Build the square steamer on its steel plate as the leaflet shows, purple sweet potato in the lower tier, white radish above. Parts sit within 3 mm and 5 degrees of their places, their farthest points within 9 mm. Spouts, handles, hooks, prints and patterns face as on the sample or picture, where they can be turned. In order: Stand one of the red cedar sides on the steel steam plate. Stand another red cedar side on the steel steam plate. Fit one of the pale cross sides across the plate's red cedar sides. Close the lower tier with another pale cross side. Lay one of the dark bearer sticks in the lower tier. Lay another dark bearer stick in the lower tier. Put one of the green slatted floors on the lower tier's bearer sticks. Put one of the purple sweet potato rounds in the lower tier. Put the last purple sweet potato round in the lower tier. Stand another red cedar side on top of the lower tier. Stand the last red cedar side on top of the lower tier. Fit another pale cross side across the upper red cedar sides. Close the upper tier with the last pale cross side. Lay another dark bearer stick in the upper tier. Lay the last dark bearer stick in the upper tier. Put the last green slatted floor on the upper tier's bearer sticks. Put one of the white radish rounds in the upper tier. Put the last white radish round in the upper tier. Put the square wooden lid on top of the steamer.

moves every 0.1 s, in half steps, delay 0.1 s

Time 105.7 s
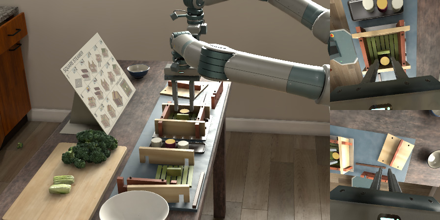C525 R521698777500600500521500598020e597630817 L505716714500600500401500517046e531639631

L472480409500458500503
L471496403500454500500e498492424
L471500403500452500500e501494423
L474500403500454500500e503496425
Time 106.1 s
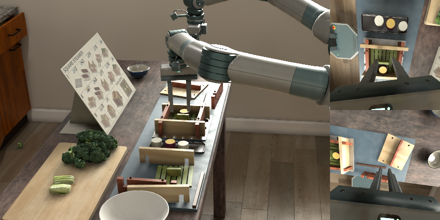C525 R521698777500600500521500598020e597630817 L501713699500600500400500491049e531636617

L472502402500454500500e504500426
L472504402500454500500e505502428
L471506403500454500500e507504432
L476516411500458500500e506508441
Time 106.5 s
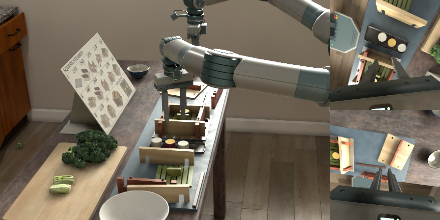C525 R521698777500600500521500598020e597630817 L495714682499600500407500464049e532635603

L478526422500464500500
L486538449498476499500
L493542474
L500530493500496500500
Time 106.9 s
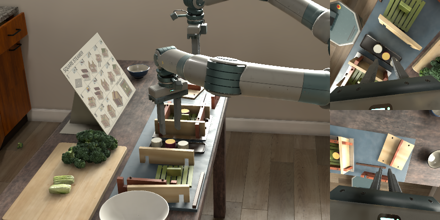C525 R521697777500600500521500598020e597630817 L492719670500600500416500446049e533638596

hold
L503502499
hold
hold
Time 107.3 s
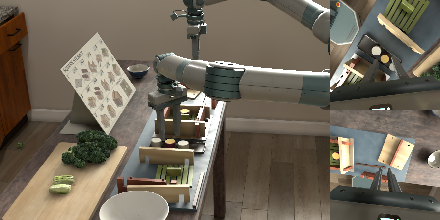C525 R521698777500600500521500598020e597630817 L492722670500600500416500445049e532640596

L501508498498500499500
L502518497
L502528497
L502532497
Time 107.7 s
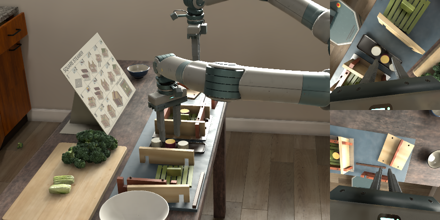C525 R521698777500600500521500598020e597630817 L492724670500600500416500445049e532641596

L502528497
L501522498
L503512499
hold
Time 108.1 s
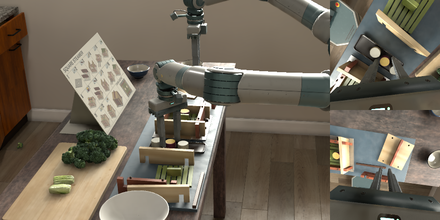C525 R521698777500600500521500598020e597630817 L492729670500600499416500445049e531644596

L503500499
L501498498500500500484
hold
hold
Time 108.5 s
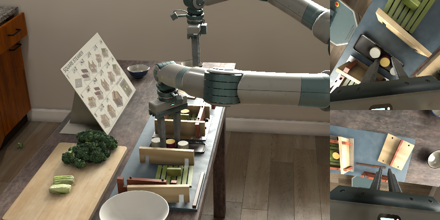C525 R521698777500600500521500598020e597630817 L492729670500600499416500445036e531644596

hold
L503498499
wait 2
L503480499500502500500
L503460502e504478505
L504432508500508500500e505466511
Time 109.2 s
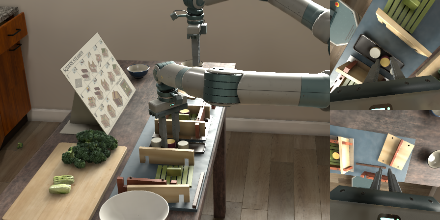C525 R521698777500600500521500598020e597630817 L492728670500600499416500446036e532642596

L509418516500514500500e506458516
L515414532500526500500
L519422547500534500500
L524442557500542500500
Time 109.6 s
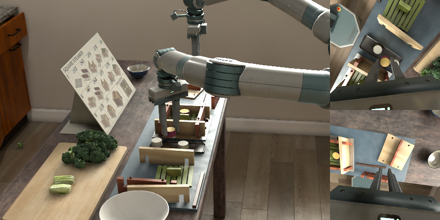C525 R521697777500600500521500598020e597630817 L493715673500600500411500454036e533635600

L525462560500544500500
L525482560502546501500
L523492559500546500500
L523498559502546501500e494506552
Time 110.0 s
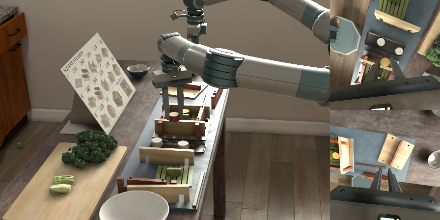C525 R521698777500600500521500598020e597630817 L497709684500600500402500479036e532634607

L525500560500546500500e495504557
L525504560502546501500
L524508557502544501500
L519518544502534501500
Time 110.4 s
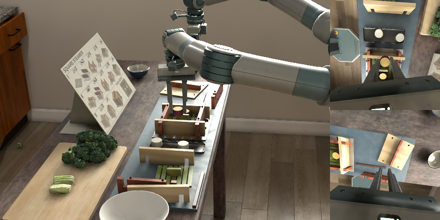C525 R521698777500600500521500598020e597630817 L501709695500600500400500507036e531635616

L514522526501522498500
L508518510
L503508502
L501502498502500501500
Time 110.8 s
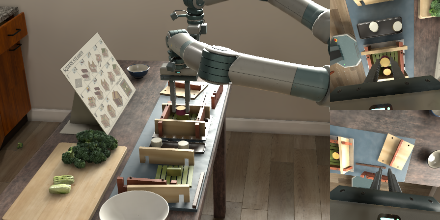C525 R521698777500600500521500598020e597630817 L503713700500600500402501520036e530637619

hold
hold
L501500496499500502500
L501502496
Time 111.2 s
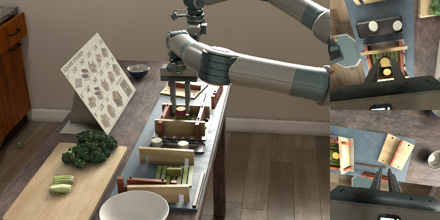C525 R521698777500600500521500598020e597630817 L503713700500600500402500520036e530638619

L501512496
L502522497
L502532497498500499500
L502536497
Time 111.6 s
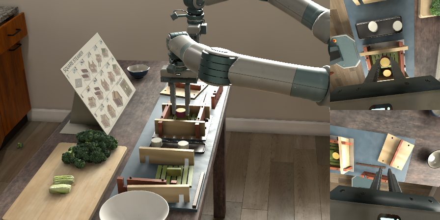C525 R521698777500600500521500598020e597630817 L503716700499600500402500520036e530639619

L501534498e497516508
L501530498
L502522497
L502516497
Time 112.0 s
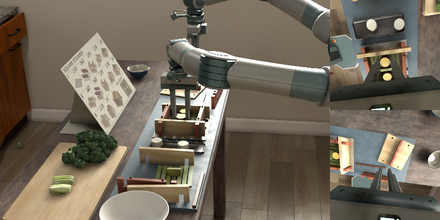C525 R521698777500600500521500598020e597630817 L502722700500600499402500520036e529642620

hold
L501502498
hold
hold
L501500498500500500510
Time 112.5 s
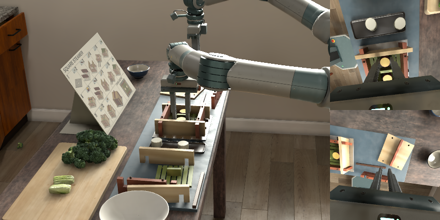C525 R521698777500600500521500598020e597630817 L502723699500600499402500520036e529642620

hold
hold
hold
L504496498
hold
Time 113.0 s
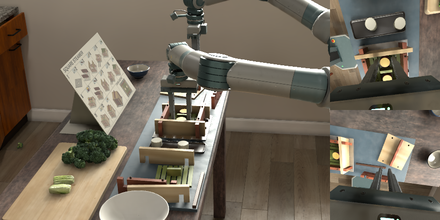C525 R521698777500600500521500598020e597630817 L502724700500600499402500520046e529643620

hold
hold
L501476498
L500454493502498501500
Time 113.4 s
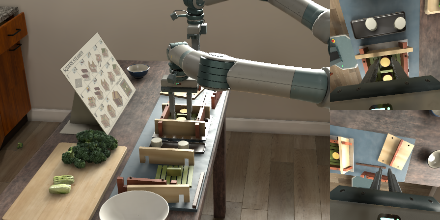C525 R521698777500600500521500598020e597630817 L503723700500600499402500520046e529642620

L497436479502488501500
R504498498500496500504 L495434461500474500500
R510502492500484500500 L494442445500462500500
R515506488500470500500 L493456439500456500500e510472453
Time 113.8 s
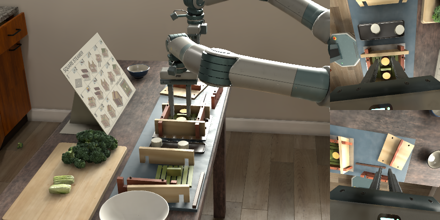C525 R522698777500600500518500598024e597630817 L502712695500600499400500508046e531636615

R522510486500458500500 L492470434500454500500e510476449
R523512484500454500500 L492476434500454500500
R524512485500452500500 L492478434500454500500
R523512484500454500500 L492478434500454500500
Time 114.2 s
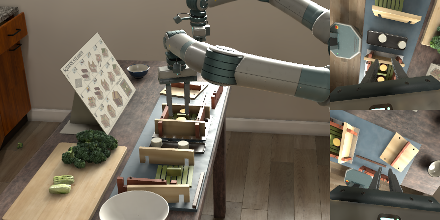C525 R525700775500600500492500600024e599632819 L500708684500600500402500480046e533632605

R523512484500454500500 L490478436500454500500
R523512484500454500500 L490478436500454500500
R524512485500454500500e502508504 L492478437500456500500e513486456
R524512485500454500500 L492478434501454498500e515484457
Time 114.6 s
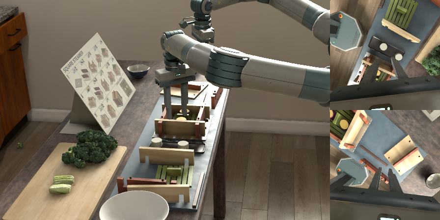C525 R529702772500600500464500593024e600634820 L498704672500600500411500454046e535630596

R524512485500454500500 L492478434500454500500
R524512485500454500500 L492480434500454500500
R524512485500454500500 L490480436500456500500
R523514487500454500500 L492478437500454500500
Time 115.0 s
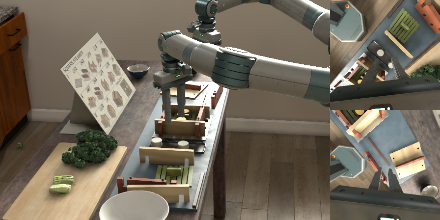C525 R533705770500600500440500580024e601636822 L496701661500600500427500431046e539627587

R523514487500454500500 L492478437500454500500
R524512485500454500500 L493478435500454500500
R524512485500454500500 L490478436500454500500
R524514485501454498500 L492478434500454500500e519490465
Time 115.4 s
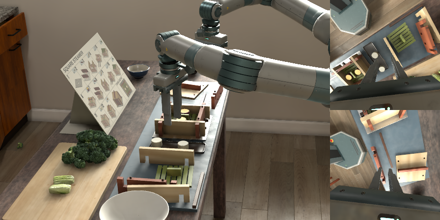C525 R537707768499600500420499560024e602638823 L494697650500600500449500414046e542626579

R523518487501454498500e497508501 L490480436500454500500e520490467
R523522487500454500500 L491484438500456500500e518492469
R521526487500460500500 L493500449500464500500
R517530490500468500500 L496514463500474500500
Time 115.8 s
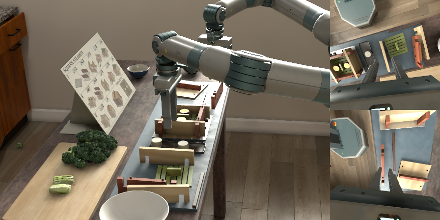C525 R540711765500600500407499536024e602640824 L493695640500600501473501404046e546625572

R509522494 L499516480
R507512497498492499500
hold
hold
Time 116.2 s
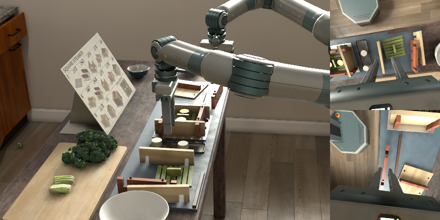C525 R541715765500600500404500528024e602641824 L492697637500600501479501402046e546626570

L503498499
hold
R500498500
R500504500
R502512501
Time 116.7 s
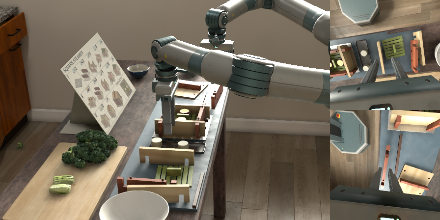C525 R541715765500600500404500528024e602642824 L492697637500600500479500402046e546626570

R503524499
R503530499
R501532498
R502532501
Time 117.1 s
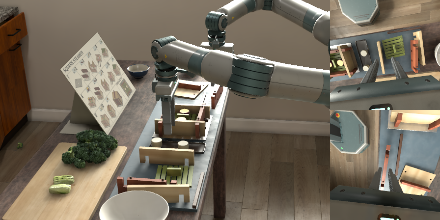C525 R541719765500600500404500528024e602644824 L492697637500600500479500402046e546626570

R503528499
R503520499
R501512498
hold
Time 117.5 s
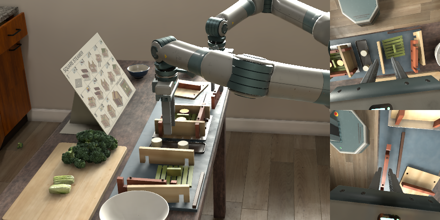C525 R541724765500600500404500528024e601646825 L492697637500600500479500402046e546626570

hold
R502500501
R503500499502500501476
hold
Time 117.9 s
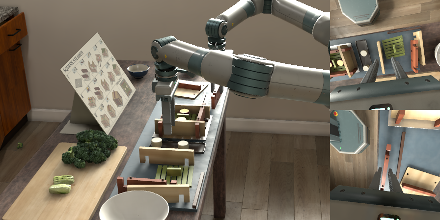C525 R541724765500600500404500528013e601647825 L492697637500600500479500402046e546626570

R503498499
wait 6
R502496501
hold
hold
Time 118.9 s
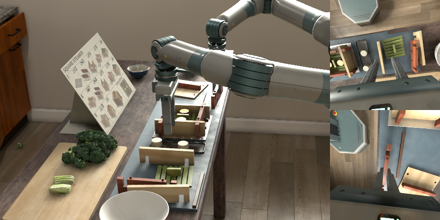C525 R541724765500600501404500528012e601646825 L492697637500600500479500402046e546626570

R503498499
hold
R503496499
R501480498
R499460494
R490438486e488466485
